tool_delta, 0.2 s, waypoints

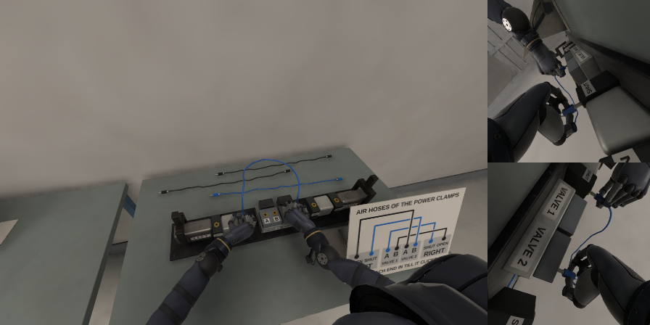R 209 627 395, 25 10 96, -96 -12 26, 3, tips 15 34 106, 18 58 108, 6 45 63, -10 43 56, -22 41 51. L 0 624 350, 4 7 100, -100 5 3, 2, tips 18 -34 106, 19 -57 108, 6 -45 63, -11 -43 56, -22 -42 51. Base. Camera 746, 0 71 70, 100 0 0

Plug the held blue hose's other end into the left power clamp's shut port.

R508499501500500500497t502516491i503484489m500500501r500499500l500500500 L506500500500500500498t502484492i504517488m500500500r500500500l500500500 B500500500
